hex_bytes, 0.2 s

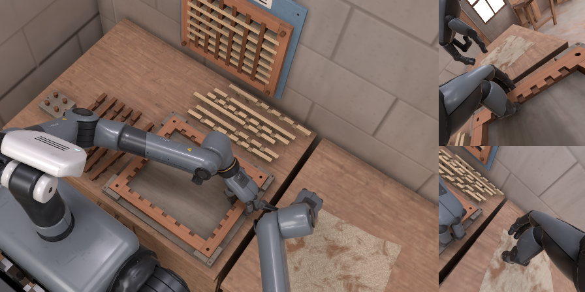R 295 1276 511, 0 100 0, 57 0 82, 40, tips 17 18 123, 26 75 125, 6 75 125, -13 40 66. L 152 1361 565, 3 100 -6, -83 6 56, 27, tips 17 -24 123, 25 -68 125, 6 -68 124, -14 -42 57. Base. Camera 2264, 6 87 49, 100 -7 0

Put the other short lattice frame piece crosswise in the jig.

80080080080080080094D8008008008008008008008008008008008007FB7FC8137DC812806DDA7D68E688180C784833800785840800800800800800800
